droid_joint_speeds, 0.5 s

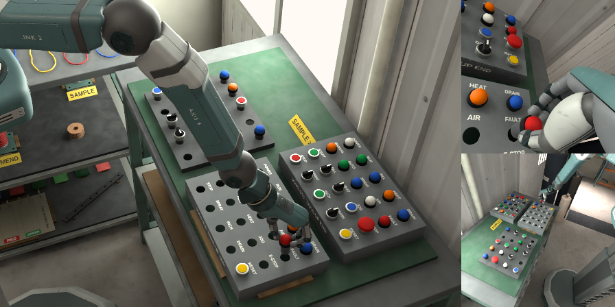R joints 48 73 81 -11 0, 501 -460 124, 0 0 -100, 67 -74 -1, 21, tips 16 26 124, 21 62 125, 4 63 125. Torso joints 939. Camera -113 -1072 1276, 41 56 -72, 82 -58 2

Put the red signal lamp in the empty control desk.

[0.01, 0.05, -0.05, 0.01, 0.00, 0.93, -0.002, -0.006, 0.000, 0.001, 0.002, 0.000, 0.000, 0.000, 0.000, 0.000]
